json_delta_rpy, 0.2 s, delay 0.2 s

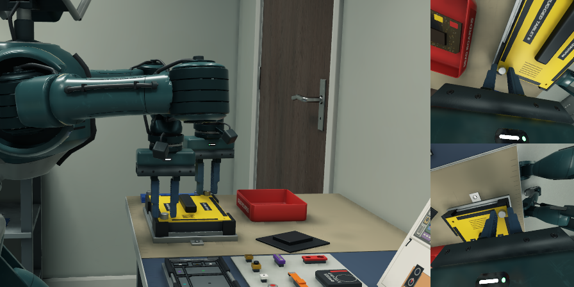R 300 -93 59, 0 0 -100, -100 -1 0, 23. L 420 107 58, 0 1 -100, -99 -17 0, 23. Base. Camera 160 -1318 371, 19 97 -14, 98 -19 3

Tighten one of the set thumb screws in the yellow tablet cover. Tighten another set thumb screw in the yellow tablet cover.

{"right": {"position": {"x": -0.5, "y": 0.3, "z": 0.6}, "rotation": {"roll": 0.0, "pitch": 0.4, "yaw": 25.4}}, "left": {"position": {"x": 0.1, "y": 0.4, "z": -0.1}, "rotation": {"roll": 0.0, "pitch": -0.1, "yaw": 25.0}}}
